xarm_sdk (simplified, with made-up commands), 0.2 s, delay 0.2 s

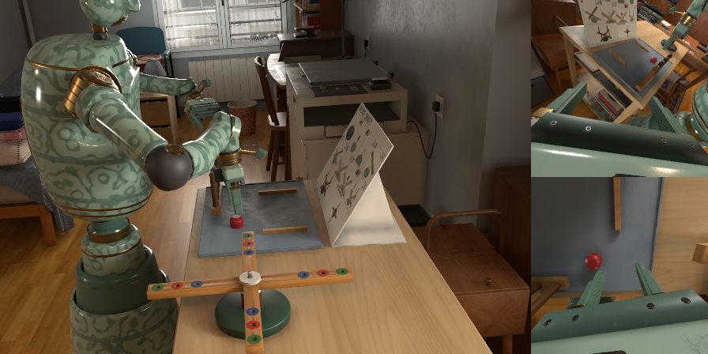R 379 -225 880, 5 -2 -100, 13 -99 3, 56. L 355 307 947, 41 -78 -47, -85 -51 11, 110. Base. Camera 320 -1533 1486, 10 92 -38, 99 -13 -6
right.set_servo_cartesian([378.5, -225.0, 880.2, 178.3, -2.8, 7.6])
right.set_gripper_position(431)
left.set_servo_cartesian([355.2, 307.1, 946.6, 167.4, -61.2, -47.8])
left.set_gripper_position(850)
base.move(0.0, 0.0, 0.0)

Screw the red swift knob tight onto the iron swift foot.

right.set_servo_cartesian([377.7, -166.2, 862.7, 179.7, -0.2, 15.8])
left.set_servo_cartesian([355.2, 307.2, 946.5, 167.4, -61.2, -47.8])
base.move(-0.1, 0.0, 0.0)
